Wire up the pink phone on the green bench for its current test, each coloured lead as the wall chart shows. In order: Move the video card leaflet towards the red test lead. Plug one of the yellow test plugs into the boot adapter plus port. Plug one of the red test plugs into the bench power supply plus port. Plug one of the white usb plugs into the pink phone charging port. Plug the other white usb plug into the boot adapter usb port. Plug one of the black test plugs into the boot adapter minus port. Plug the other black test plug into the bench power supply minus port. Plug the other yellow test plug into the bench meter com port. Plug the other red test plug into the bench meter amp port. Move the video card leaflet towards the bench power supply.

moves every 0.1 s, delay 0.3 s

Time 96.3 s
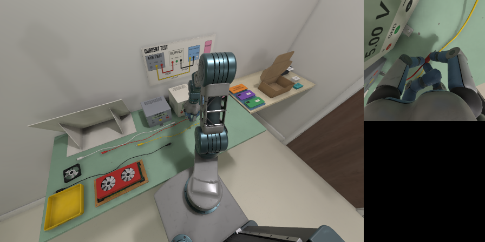C551 R517669393495600498536500407001t500488658i530500656m500508656r523500598e529552345 E472551

R501490494503482496500
R499492494504482496500
R499495496504483497500
R499497497505483497500
R499499498505482497500
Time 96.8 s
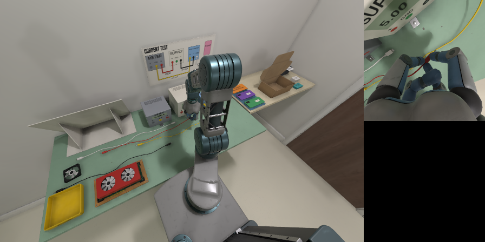C551 R518663390502600503564501423001t500489658i530500656m500508656r523500598e528550336 E472551

R498500498505482498500
R498500499505483498500
R499500499505483498500
R498500499505482498500e509499491
R498500499505482498500e514500493
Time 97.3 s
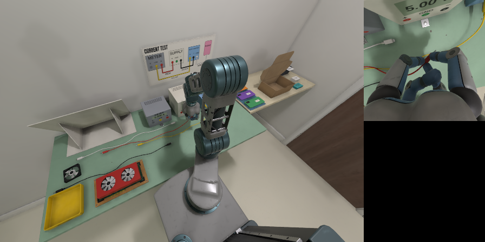C551 R517662389504599514586504448001t500489658i530500656m500508656r523500598e529548329 E472551

R499500498505482498500
R499499498505482498500e515500494
R498500499505482498500
R499500499505483499500e516500496
R498500499505483499500
